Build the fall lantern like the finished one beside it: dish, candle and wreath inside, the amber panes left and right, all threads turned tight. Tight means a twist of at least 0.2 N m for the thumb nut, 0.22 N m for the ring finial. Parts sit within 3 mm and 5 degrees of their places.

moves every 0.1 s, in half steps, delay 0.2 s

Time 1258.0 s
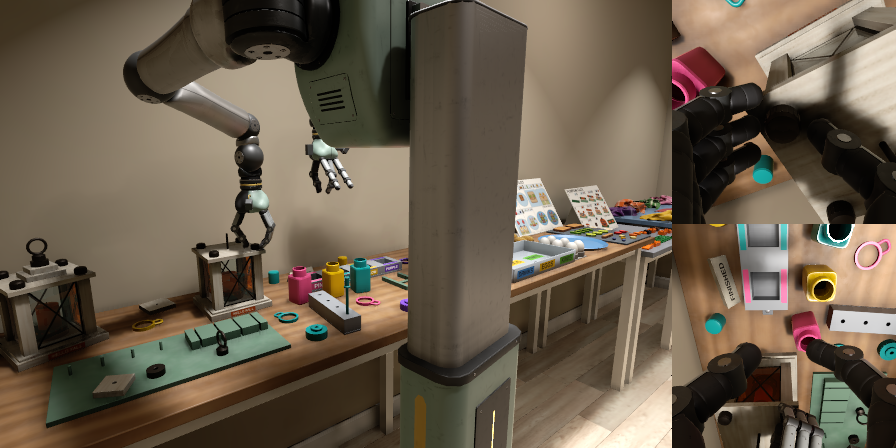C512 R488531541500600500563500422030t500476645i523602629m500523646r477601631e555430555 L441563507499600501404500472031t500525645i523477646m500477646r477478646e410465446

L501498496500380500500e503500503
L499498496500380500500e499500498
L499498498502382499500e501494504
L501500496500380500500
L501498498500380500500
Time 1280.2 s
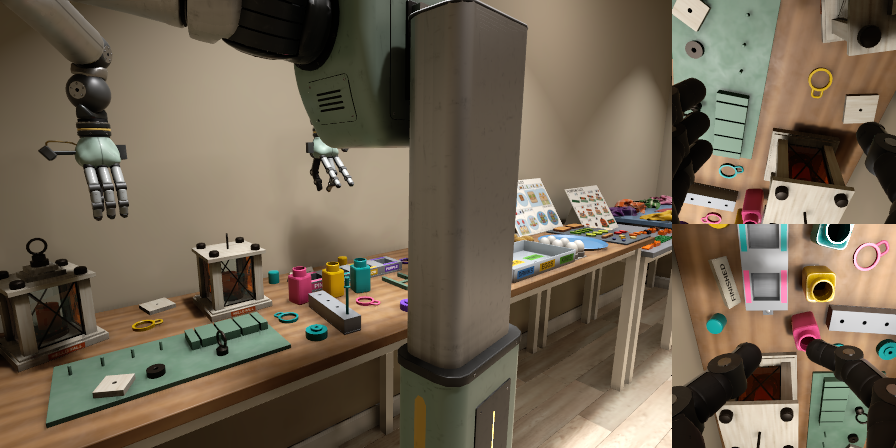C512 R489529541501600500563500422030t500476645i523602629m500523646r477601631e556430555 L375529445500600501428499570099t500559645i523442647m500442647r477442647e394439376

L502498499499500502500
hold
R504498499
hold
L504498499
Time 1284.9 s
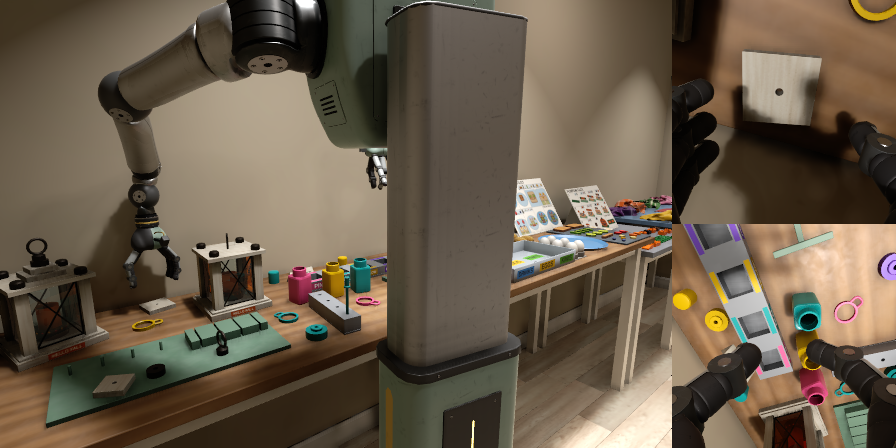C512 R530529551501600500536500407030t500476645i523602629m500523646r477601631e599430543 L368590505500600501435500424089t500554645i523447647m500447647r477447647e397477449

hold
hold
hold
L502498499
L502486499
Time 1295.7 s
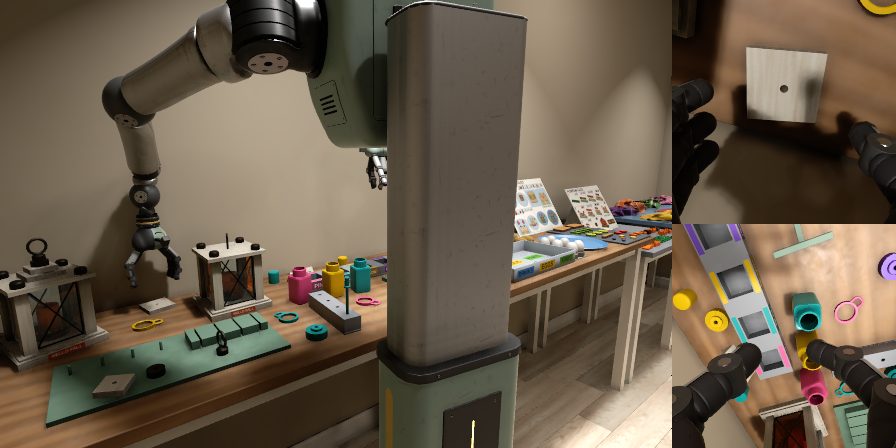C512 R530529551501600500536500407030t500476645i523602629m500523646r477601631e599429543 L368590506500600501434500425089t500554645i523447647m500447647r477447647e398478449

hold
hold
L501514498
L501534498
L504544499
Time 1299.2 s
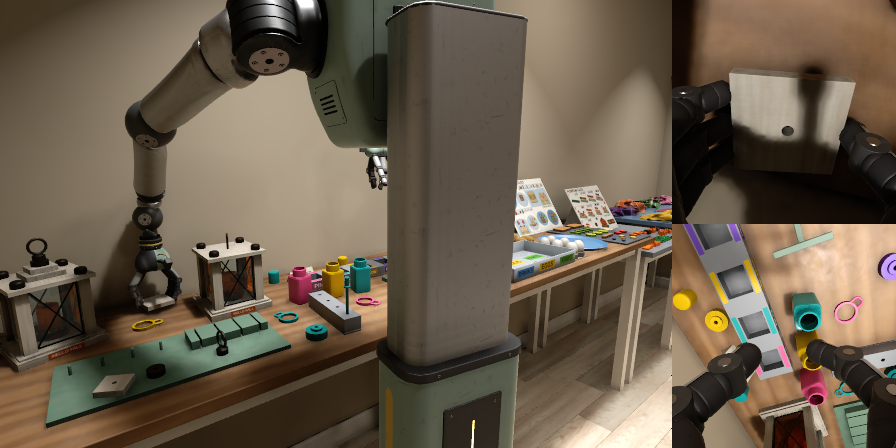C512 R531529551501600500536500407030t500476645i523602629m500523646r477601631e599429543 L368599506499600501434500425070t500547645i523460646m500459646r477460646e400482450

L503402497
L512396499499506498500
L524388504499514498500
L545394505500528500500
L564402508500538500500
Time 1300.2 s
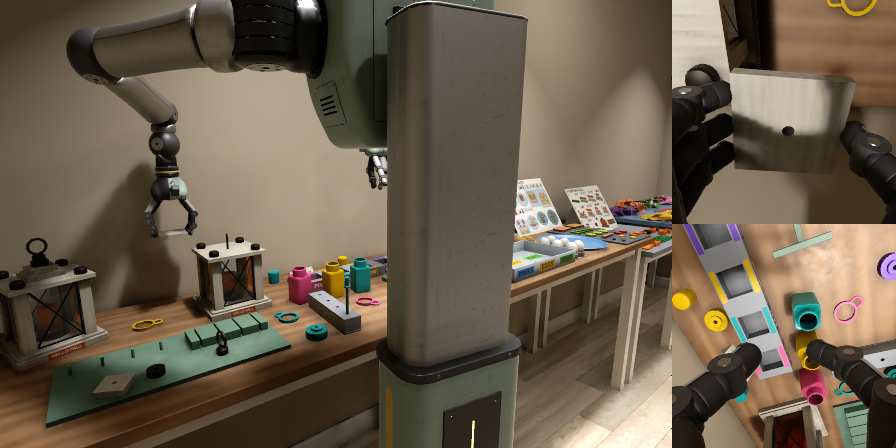C512 R530529551501600500536500407030t500476645i523602629m500523646r477601631e599430543 L390550508499600502410500456070t500547645i523460646m500460646r477460646e391452438

L605442514498544501500e521452540
L605442514499546498500e525446541
L603440514499544498500e528448542
L596444512500540500500e530456544
L592448513500540500500e536448544
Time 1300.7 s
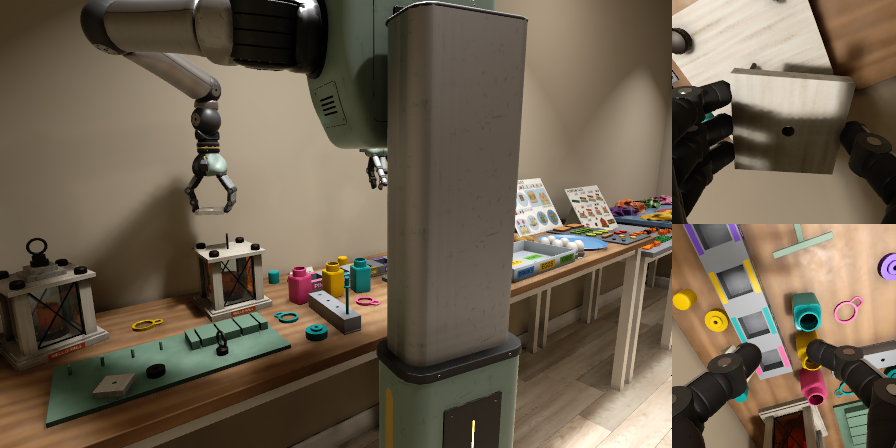C512 R531529551501600500536500407030t500476645i523602629m500523646r477601631e599430543 L417535512499600501400500497069t500547645i523460646m500460646r477460646e396437447

L572460508499532498500e534454537
L553470505499522498500
L525484502499510498500
hold
L499500498
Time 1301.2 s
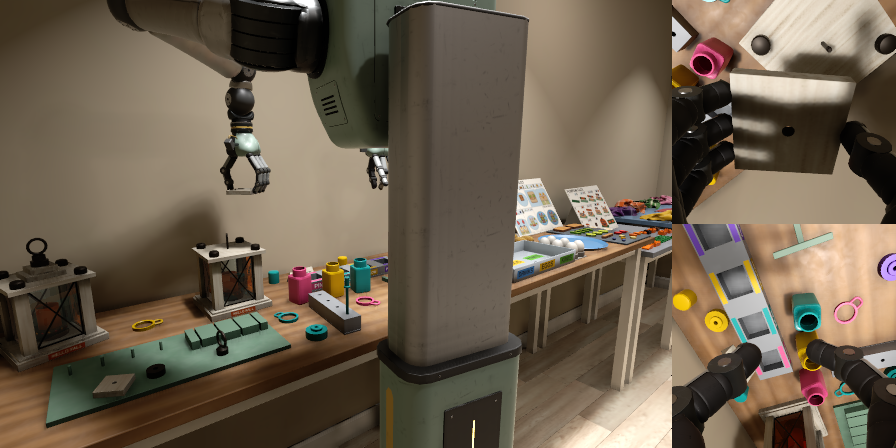C512 R531529551500600500536500407030t500476645i523602629m500523646r477601631e599430543 L437524515500600501403499525069t500547645i523460646m500460646r477460646e402428454

hold
hold
hold
hold
L499498498
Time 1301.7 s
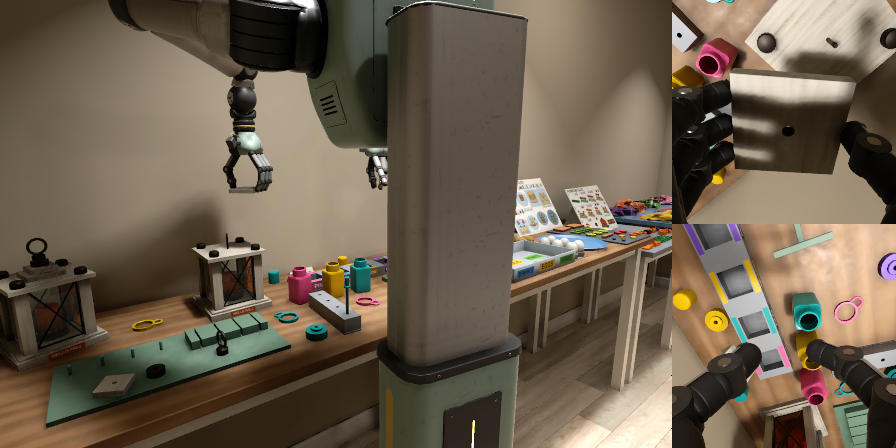C512 R531529551501600500536500407030t500476645i523602629m500523646r477601631e599430543 L437524515500600501403500526069t500547645i523460646m500460646r477460646e402428454

hold
hold
hold
B500500501
B499499510
B496496526
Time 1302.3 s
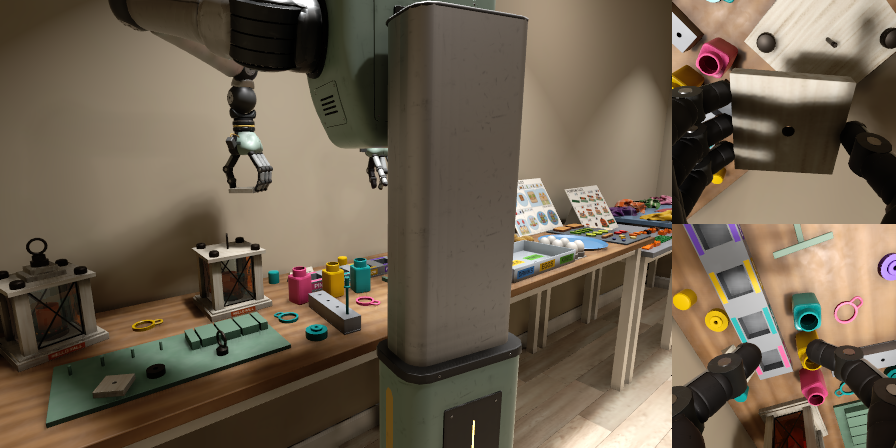C512 R531529551501600500536500407030t500476645i523602629m500523646r477601631e599430543 L437524515500600501403500525069t500547645i523460646m500460646r477460646e402428454

B494494543
B492492556
B492491564
B491491564
B492492557
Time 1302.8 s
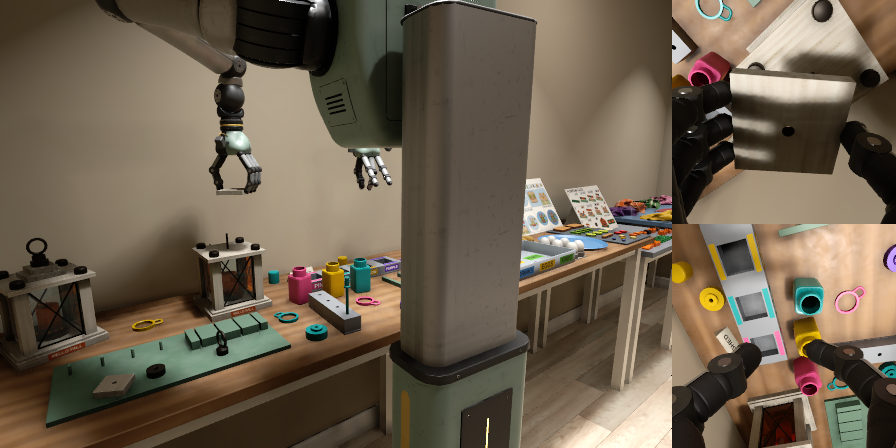C512 R516529548500600500549500413030t500476645i523602629m500523646r477601631e582430551 L428524500500600501401500512069t500547645i523460646m500460646r477460646e403428430

L502500501 B494494545
B497496528
hold
hold
hold
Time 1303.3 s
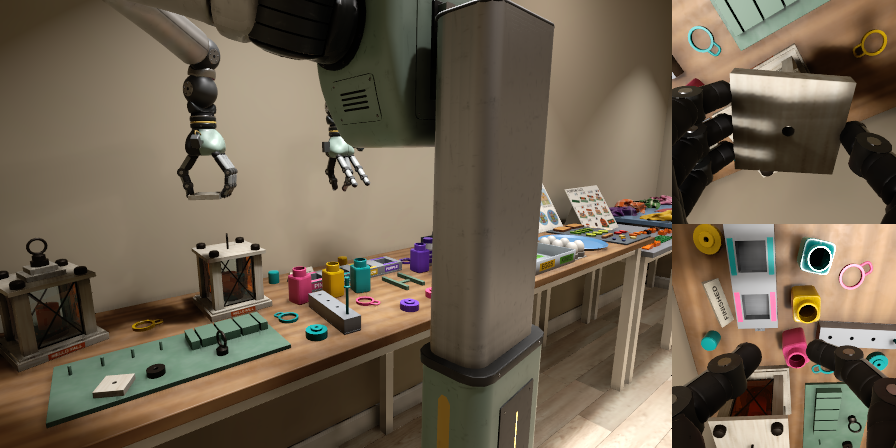C512 R500529541501600500562500422030t500476645i523602629m500523646r477601631e567430555 L421524479500600501400500495069t500547645i523460646m500460646r477460646e407428411

hold
hold
L498510515500492500500
L494526541500480500500
L489542567500470500500
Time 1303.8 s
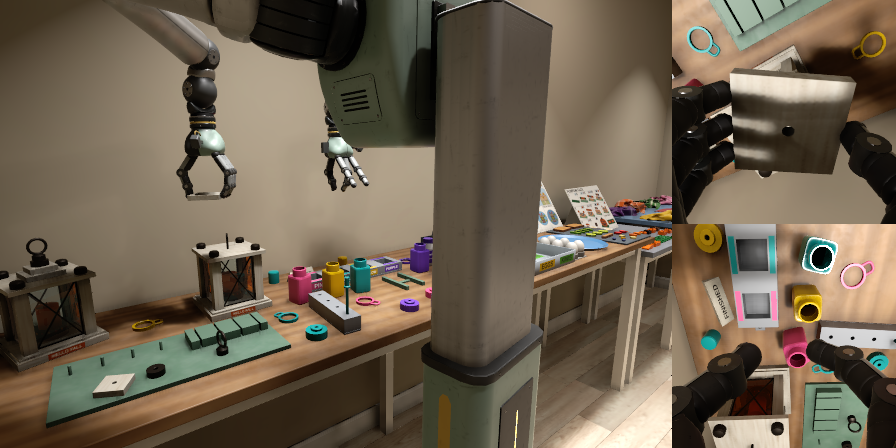C512 R500529542500600500562500422030t500476645i523602629m500523646r477601631e567430555 L421524480500600501400500495069t500547645i523460646m500460646r477460646e407429413

L485552585500464500500
L485558593501460502500
L485560595501458502500
L485554586502458501500
L487548576502462501500
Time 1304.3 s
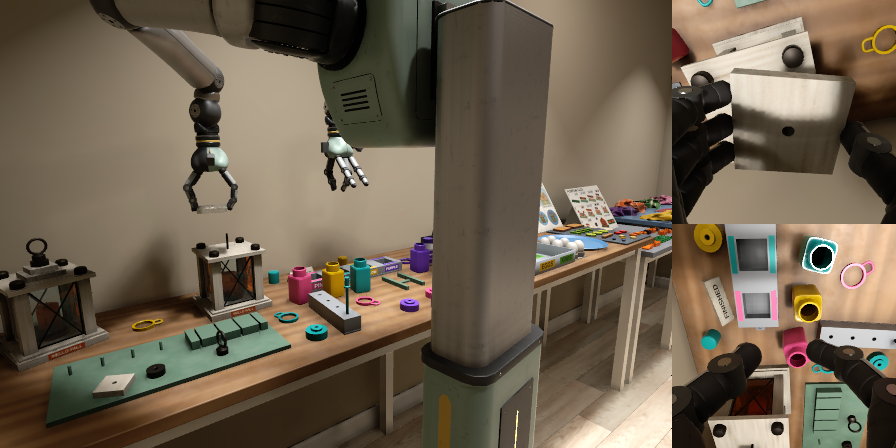C512 R500529542501600500562500422030t500476645i523602629m500523646r477601631e567430555 L417538501500600500407500464069t500547645i523460646m500460646r477460646e412440435

L491536554502472501500
L494524533501484502500
L496514516
L499506504502498499500
L500500500
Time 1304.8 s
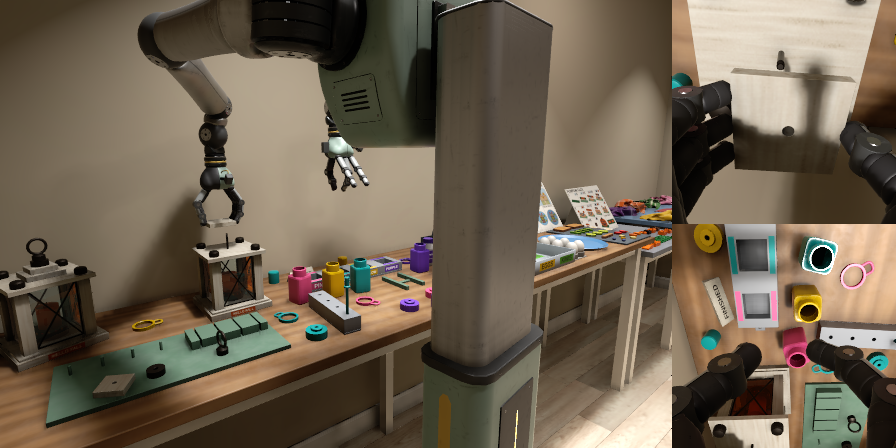C512 R500529542500600500562500422030t500476645i523602629m500523646r477601631e568430555 L414548518499600500419500441069t500547645i523460646m500460646r477460646e420449448

hold
hold
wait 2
L501498496
L498498494
hold
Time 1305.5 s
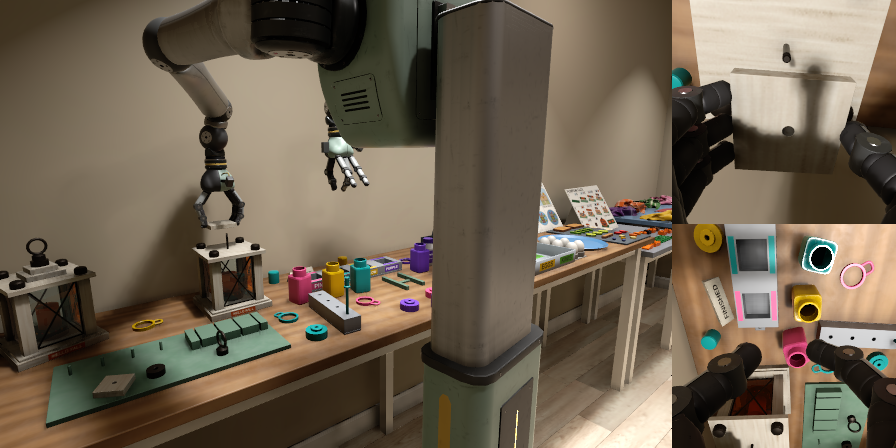C512 R500529542500600500562500422030t500476645i523602629m500523646r477601631e568430555 L414549518500600501419501441069t500547645i523460646m500460646r477460646e420450448

hold
hold
L511500487e502494501
L521502476e493492489
L527504470e487498483
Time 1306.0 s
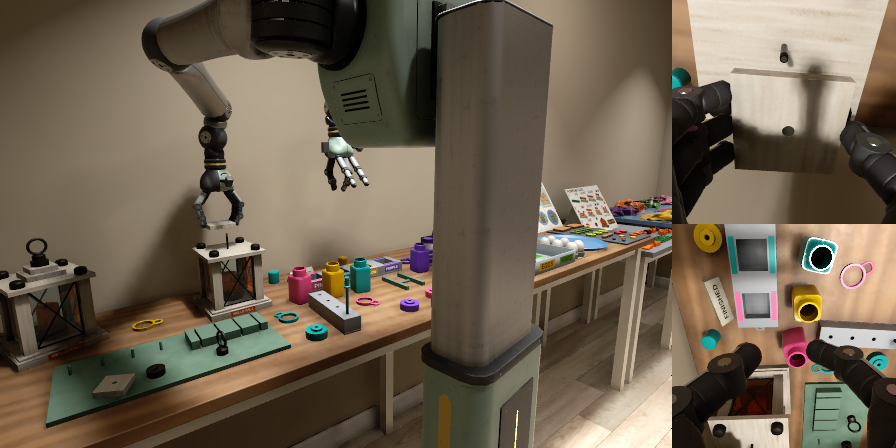C512 R500529542500600500562500422030t500476645i523602629m500523646r477601631e568430555 L415549517500600501419500441069t500547645i523460646m500460646r477460646e420449447

L527506468e488506485
L523504471
L519504478
L511504487
L505504495
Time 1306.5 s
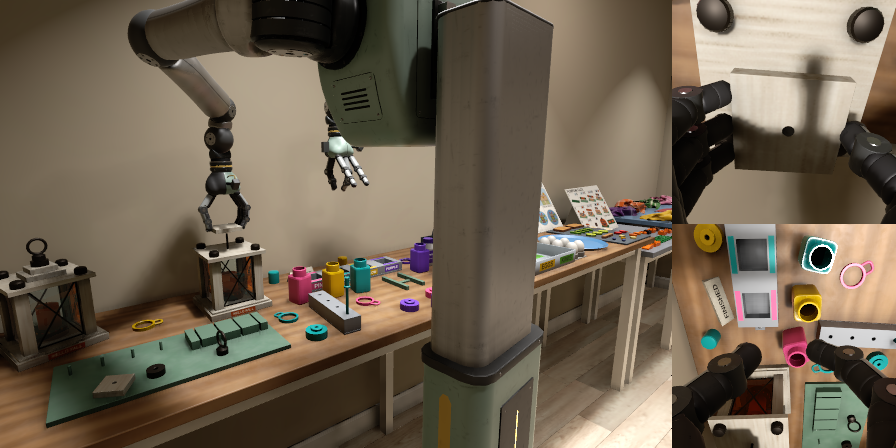C512 R500529542500600500562500422030t500476645i523602629m500523646r477601631e567429555 L421551511500600501419500441069t500547645i523460646m500460646r477460646e416448442

L501506498
L501508498
L501508498
L501508498
hold
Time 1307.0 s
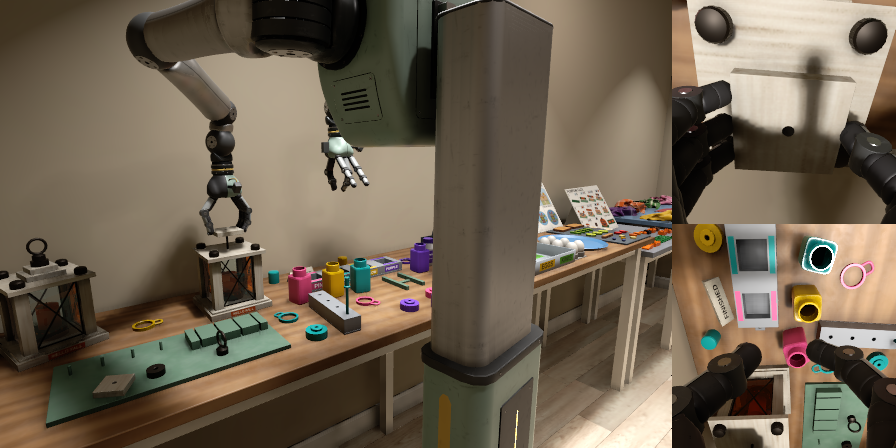C512 R500529542500600500562500422030t500476645i523602629m500523646r477601631e567429555 L421553510500600501419501441069t500547645i523460646m500460646r477460646e416450442

hold
hold
L501516496
L501534496
L499538496
L501532498
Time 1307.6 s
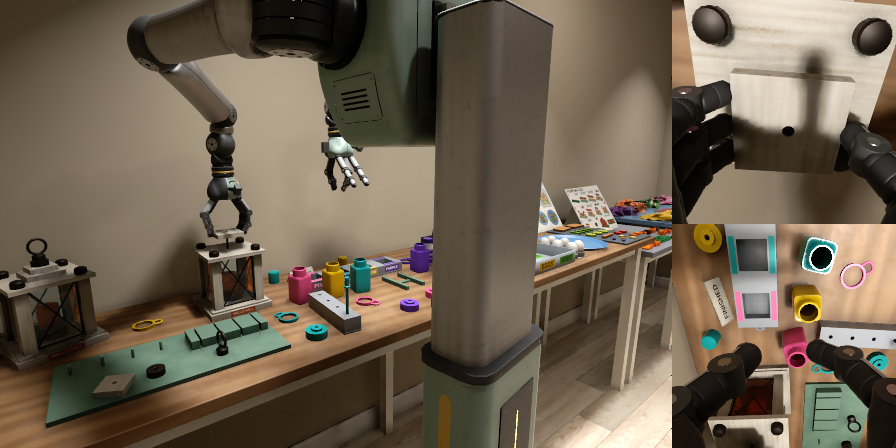C512 R500529542500600500562500422030t500476645i523602629m500523646r477601631e567429555 L421556510500600501419501441070t500547645i523460646m500460646r477460646e416453443

L501524498
L501516498
hold
L501500498
hold
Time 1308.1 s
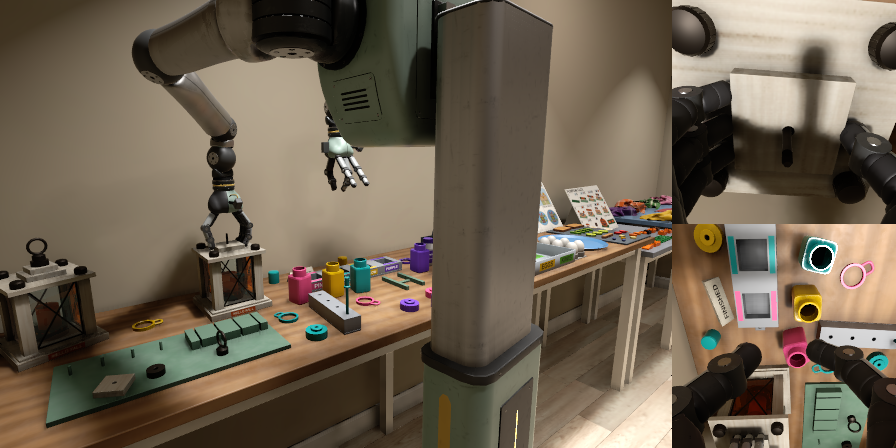C512 R500529542500600500562500422030t500476645i523602629m500523646r477601631e567429555 L421564510500600501419501441070t500547645i523460646m500460646r477460646e417457444

hold
Lt500494500i500503500m500503500r500503500
Lt500499500i500500501m500500501r500500501
Lt500501500i500499500m500499500r500499500
hold
Lt500501500i500499499m500499499r500499499
Lt500501500i500499500m500499500r500499500
Lt500505500i500495500m500495500r500495500
Lt500509500i500490500m500490500r500490500
Lt500508500i500490500m500490500r500490500
Lt500504500
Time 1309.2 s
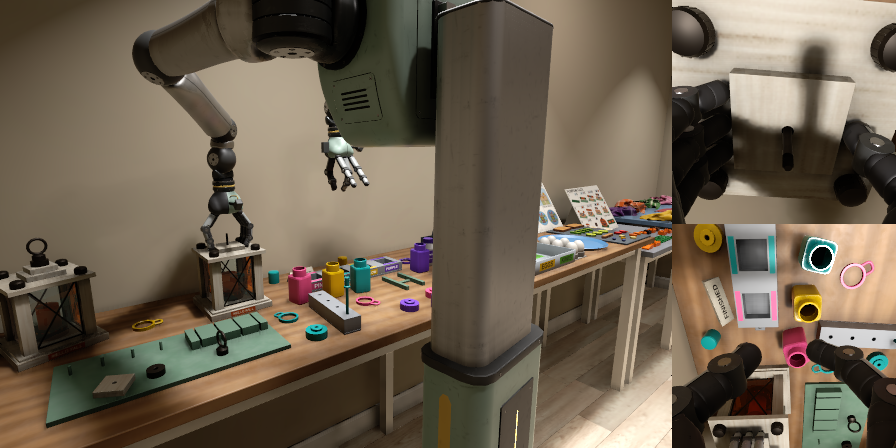C512 R500529542500600500562500422030t500476645i523602629m500523646r477601631e567429555 L421564510500600501419501441080t500552645i523454647m500454647r477454647e417457444

Lt500500499
Lt500499500
Lt500499500
hold
L501486498
L499460498
L499440488500498500500
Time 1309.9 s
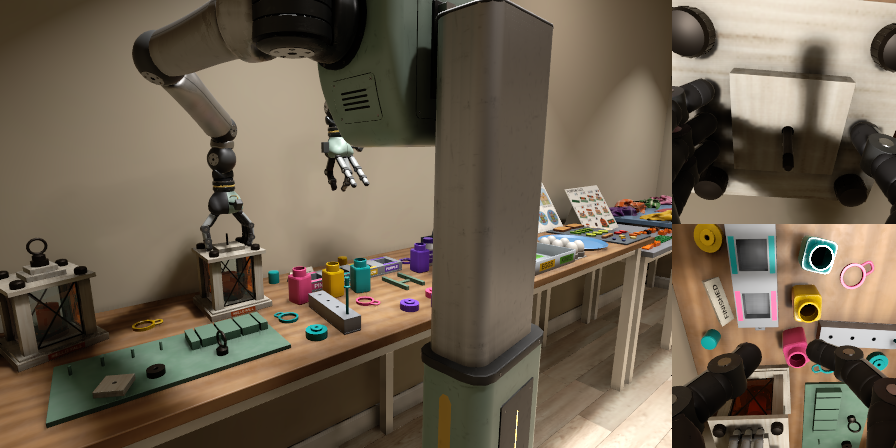C512 R500529542500600500562500422030t500476645i523602629m500523646r477601631e567429555 L421563510500600501419501441090t500555645i523447647m500447647r477447647e417456444

L496430470500494500500e485456473
L489442441500484500500e472458449
L480468406500472500500e458480420
L474498383500466500500
L471516380500468500500
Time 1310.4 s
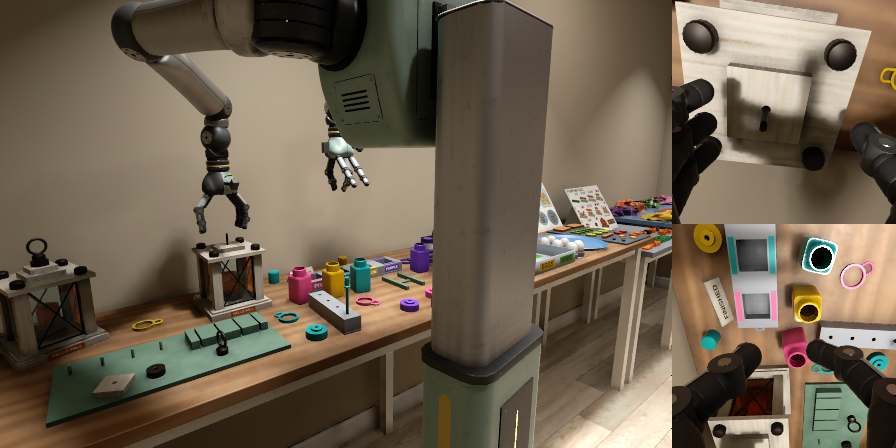C512 R500529542500600500562500422030t500476645i523602629m500523646r477601631e568430555 L419549499499600501427500432090t500555645i523447647m500447647r477447647e409447431

L473530379498470499500
L476538384498468499500
L477544388500466500500e484524405
L479548388500466500500e490522406
L477550388500468500500
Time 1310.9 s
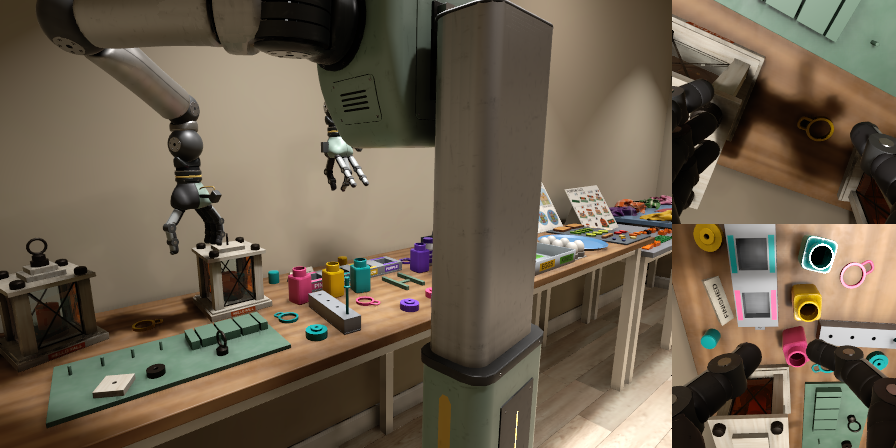C512 R500529542500600500562500422030t500476645i523602629m500523646r477601631e568430555 L411558468499600501451501413090t500555645i523447647m500447647r477447647e401452402

L477554388500468500500
L478556390500466500500
L478554392500466500500
L478554392500466500500
L478554392500466500500
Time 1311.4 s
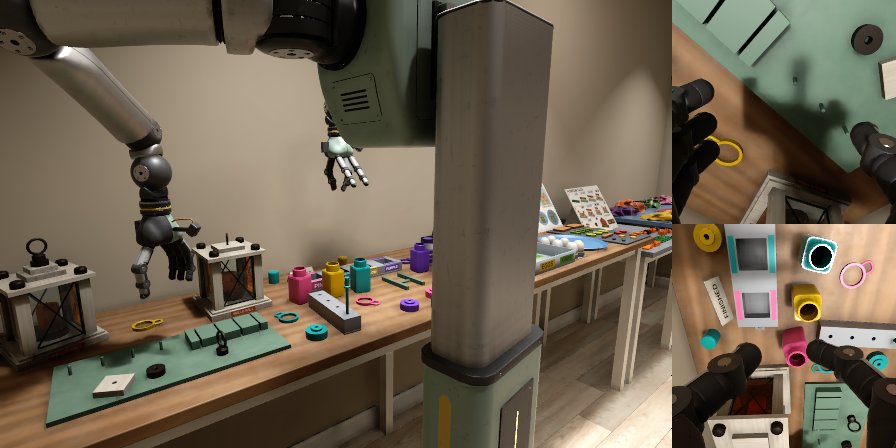C512 R500529542500600500562500422030t500476645i523602629m500523646r477601631e567430555 L404572438500600501480501402090t500555645i523447647m500447647r477447647e402459376

L479552394500468500500
L477552396498470501500
L481544412501474502500
L487532433501480502500
L493520458500486500500
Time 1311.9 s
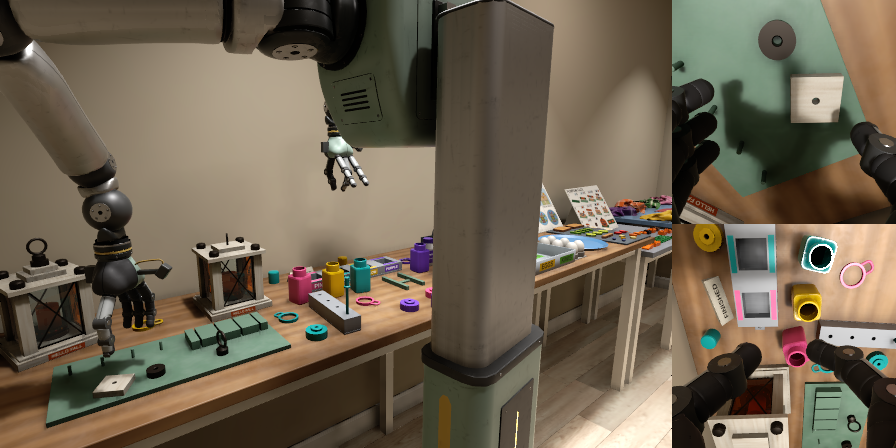C512 R500529542501600500562500422030t500476645i523602629m500523646r477601631e567430555 L398587411500600501509501400090t500555645i523447647m500447647r477447647e409464357

L500506485
hold
hold
L502498499
hold
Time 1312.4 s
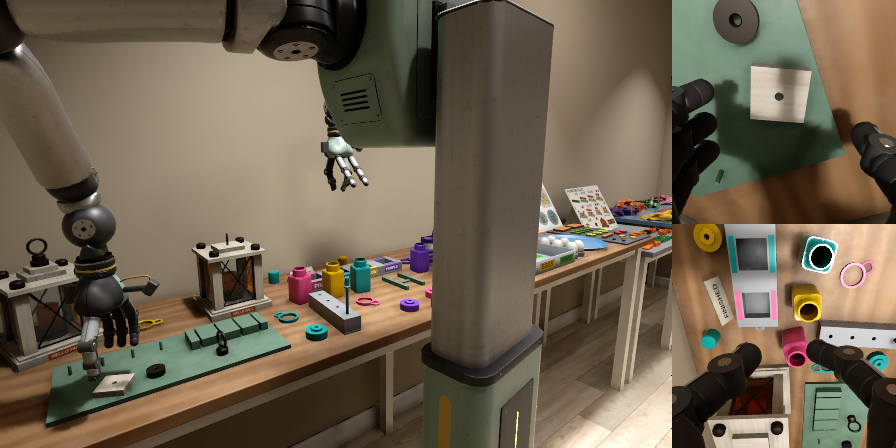C512 R500529542501600500562500422030t500476645i523602629m500523646r477601631e567430555 L397590406500600501515501401090t500555645i523447647m500447647r477447647e410464354

hold
L504498501
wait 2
L502498501
hold
L502500499t500498500i500502500m500502500r500502500
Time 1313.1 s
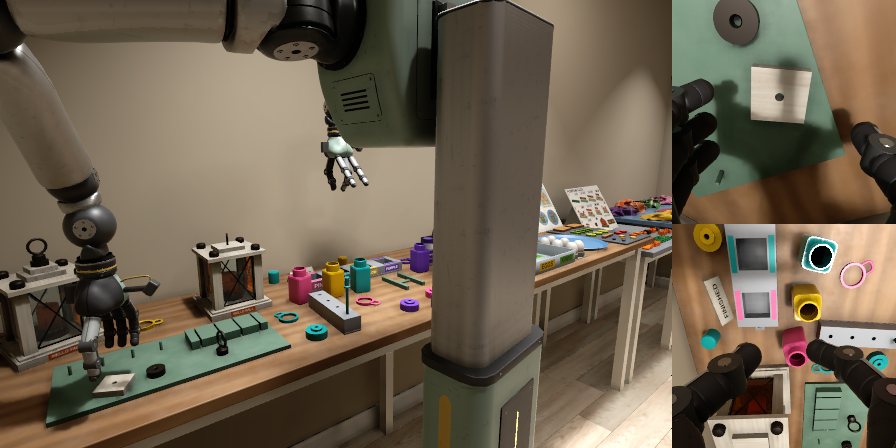C512 R500529542501600500562500422030t500476645i523602629m500523646r477601631e567430555 L397590406500600501515501401090t500555645i523447647m500447647r477447647e410464354

L502508499t500494500i500505500m500505500r500505500
L502518499t500491500i500509500m500509500r500509500
L502524501t500489500i500505500m500510500r500510500e495516514
L502526501t500493500i500504500m500504500r500504500e496522516
L502526501t500504500i500501500
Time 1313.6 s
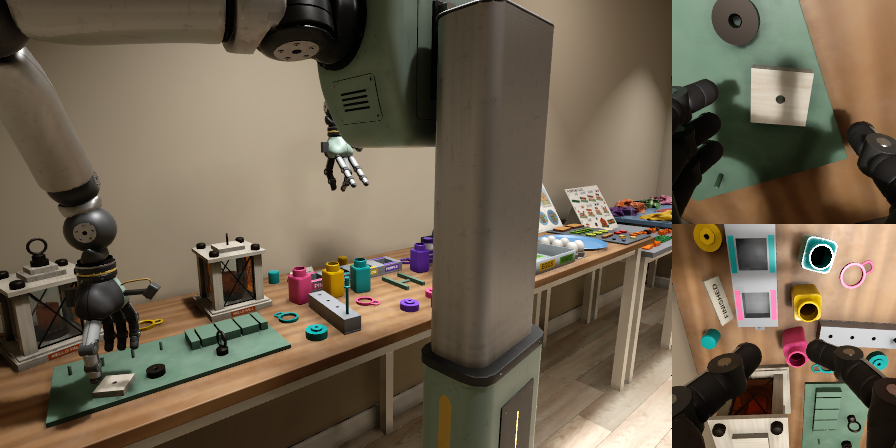C512 R500529542501600500562500422030t500476645i523602629m500523646r477601631e567430555 L397593406500600501515501401079t500549645i523453647m500453647r477453647e409466356

L502524501501502502500t500503500i500505500m500502500r500502500
L501526502t500499500m500503500r500503500
L502526499t500496500
L501522502t500495500
L502516499i500502500m500502500r500502500
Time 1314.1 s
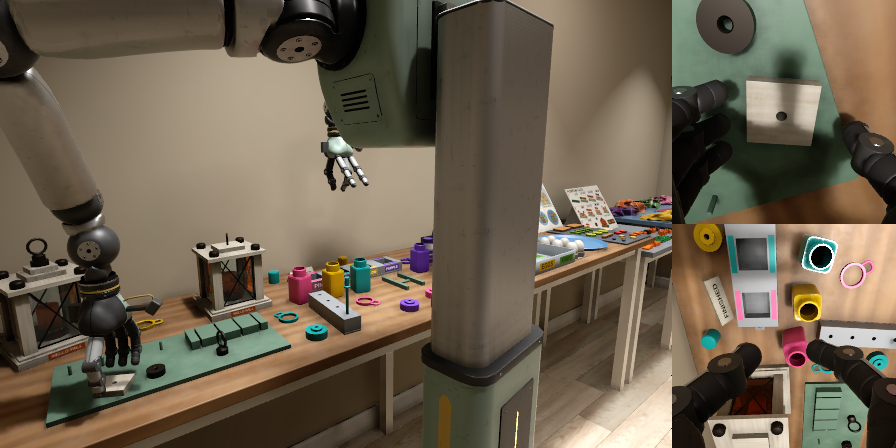C512 R500529542501600500562500422030t500476645i523602629m500523646r477601631e567430555 L396601406499600501514501401072t500548645i523458647m500458647r477458647e408470360

L502508501t500485498i500509499m500509499r500509499
Lt500499500i500501500m500501500r500500501
Lt500501500i500499500m500498500r500498500
Lt500505500
Lm500497500r500495500
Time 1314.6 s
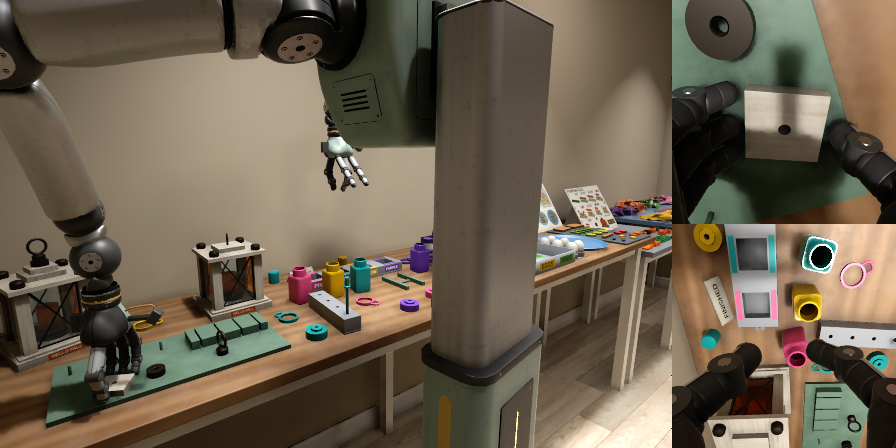C512 R500529542501600500562500422030t500476645i523602629m500523646r477601631e567430555 L396604407499600501514501401058t500539645i523463646m500463646r477463646e408471361

L502498499t500496500i500503500m500504500r500504500
Lt500492500i500507500m500508500r500508500
Lt500489500i500511500m500511500r500512500
Lt500495500i500503500m500503500r500503500
Lt500496500i500502500m500502500r500502500
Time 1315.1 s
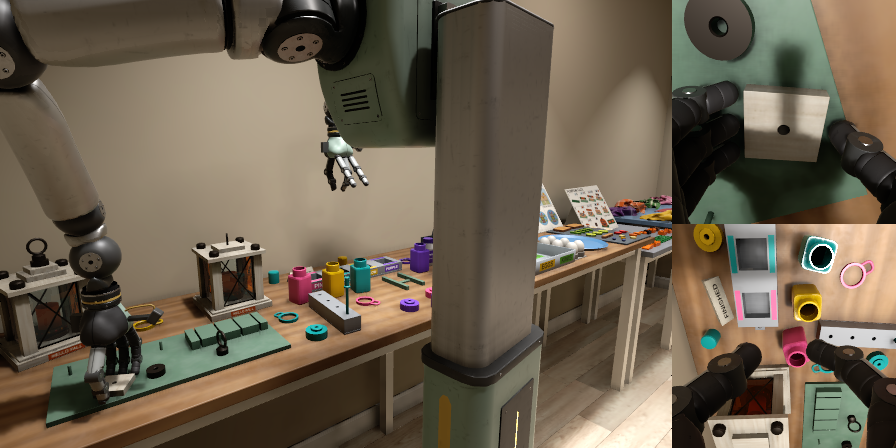C512 R500529542501600500562500422030t500476645i523602629m500523646r477601631e567430555 L396604407499600501514501401054t500537645i523466646m500466646r477465647e408471361

Lt500492499i500503500m500503500r500503500
Lt500489498i500506499m500506499r500506499
hold
L502490499t500489498i500507499m500507499r500507499
L502470501i500507499
L504450515
L509438543500494500500
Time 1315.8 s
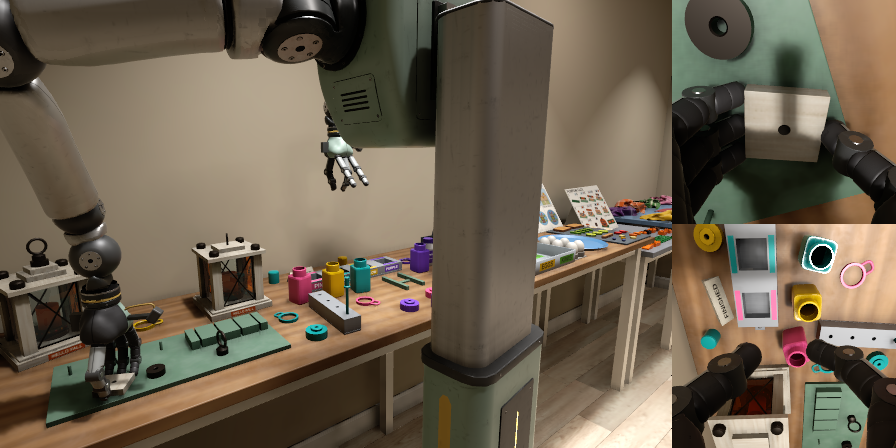C512 R500529542501600500562500422030t500476645i523602629m500523646r477601631e567430555 L396601407499600501514501401048t500533645i523468646m500468646r477468646e408470360

L516436570500490500500
L519438590500488500500e480488549
L519440598500486500500
L517442599498484501500
L520440600498484501500
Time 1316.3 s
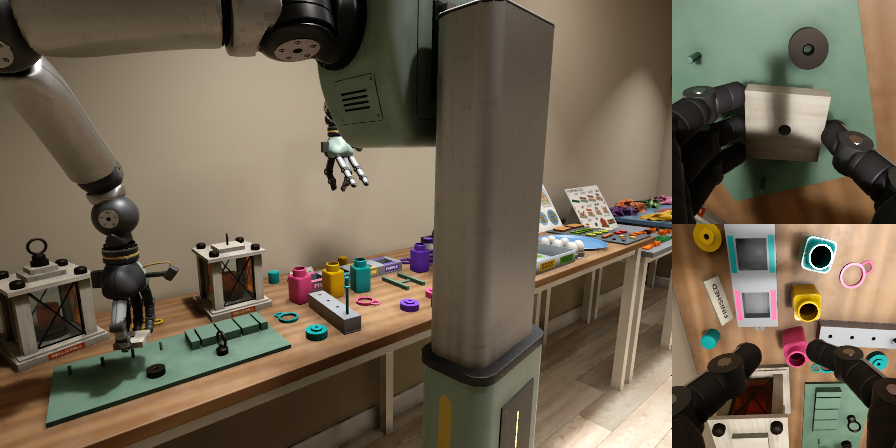C512 R500529542501600500562500422030t500476645i523602629m500523646r477601631e567430555 L400585425499600502523502403047t500533645i523468646m500468646r477468646e405466366

L519438598500486500500
L521440596500486500500
L521440598500486500500e488484588
L520440600500486500500e491480593
L519442596500486500500e497484592
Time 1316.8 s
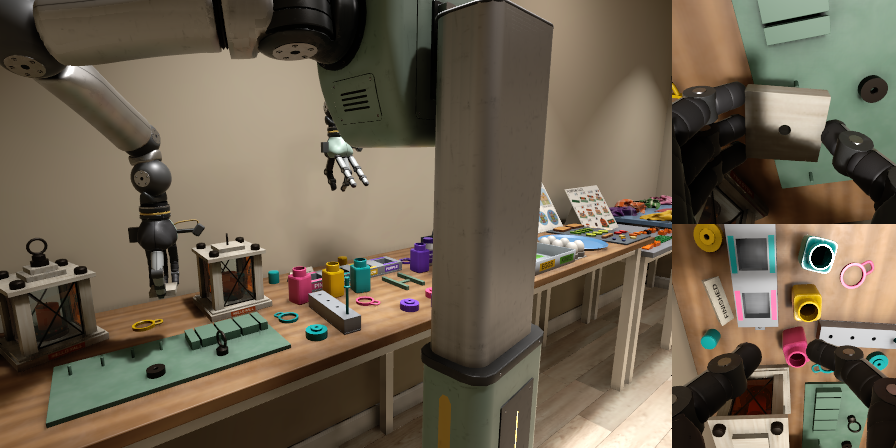C512 R500529542501600500562500422030t500476645i523602629m500523646r477601631e567430555 L405569452499600501536501407047t500533645i523468646m500468646r477468646e401463386

L519444598500486500500e503484590
L522448600500486500500e509474597
L523454604500484500500e516464608
L521458604500484500500e524456609
L519464605502486499500e531462603
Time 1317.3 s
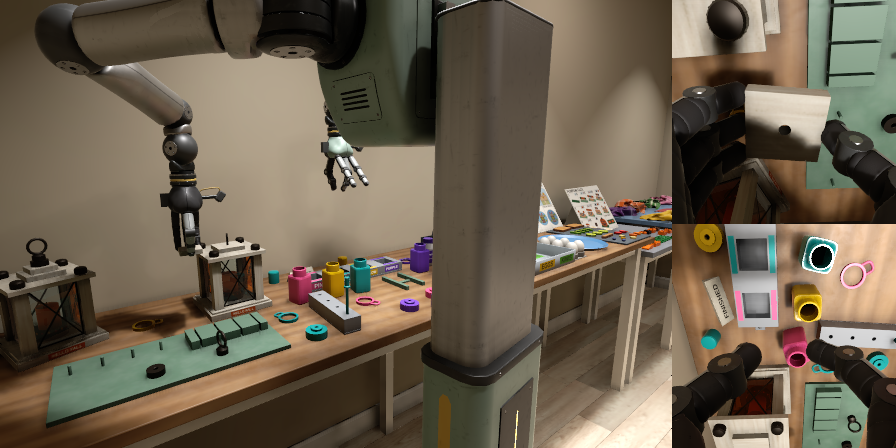C512 R500529542501600500562500422030t500476645i523602629m500523646r477601631e567430555 L410555479499600500549501413047t500533645i523468646m500468646r477468646e402456411

L519472598502488501500
L517484580501490502500
L512494555500492500500
L508500529
L503502512
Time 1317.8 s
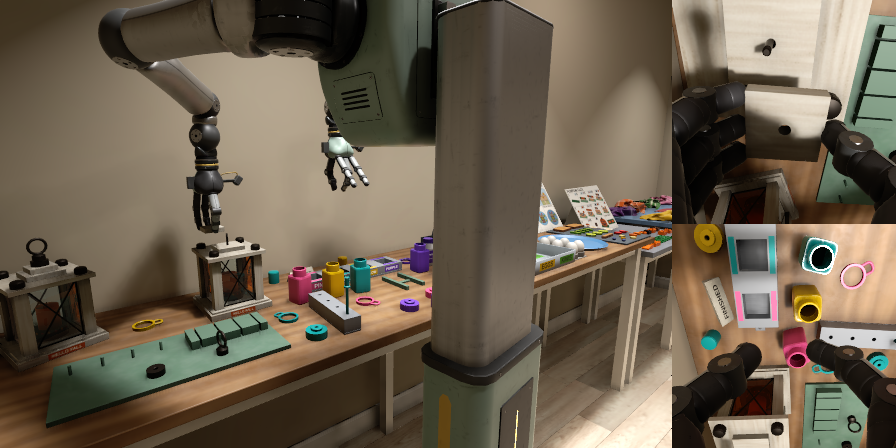C512 R500529542500600500562500422030t500476645i523602629m500523646r477601631e567429555 L414549503499600500558501419047t500533645i523468646m500468646r477468646e410452434

L501502502
hold
hold
hold
L513502509
L525504518
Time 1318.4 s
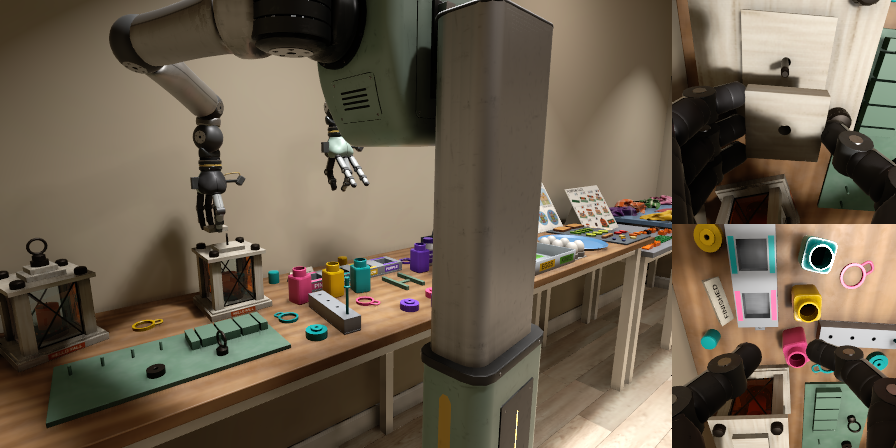C512 R500529542500600500562500422030t500476645i523602629m500523646r477601631e567429555 L415549505499600501559501419047t500533645i523468646m500468646r477468646e411452436

L530504521
L525504518
L515506511
L506506500
L501506496
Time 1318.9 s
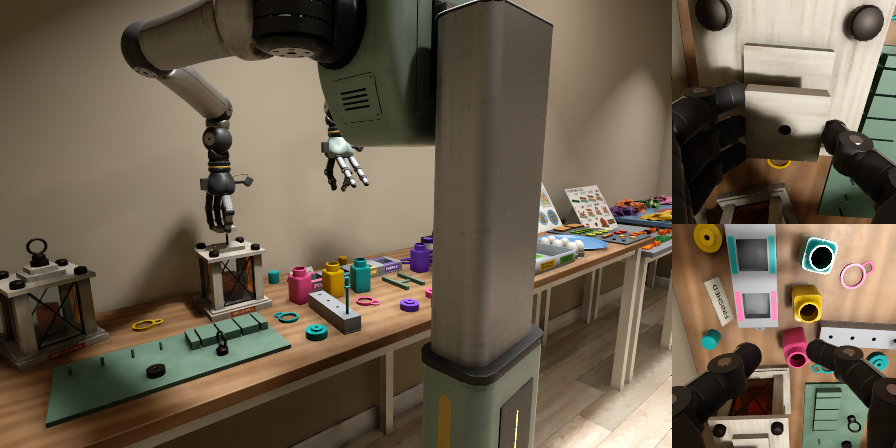C512 R500529542500600500562500422030t500476645i523602629m500523646r477601631e567429555 L420551510499600501559501419047t500533645i523468646m500468646r477468646e415454441

L499508496
L499508496
L501508498
hold
hold
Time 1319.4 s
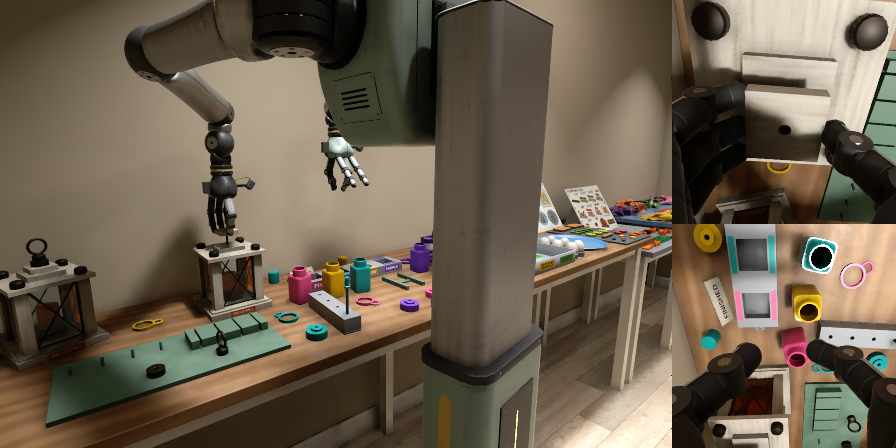C512 R500529542500600500562500422030t500476645i523602629m500523646r477601631e567429555 L420553510499600501559501419047t500533645i523468646m500468646r477468646e415456441

hold
hold
hold
L501498496
hold
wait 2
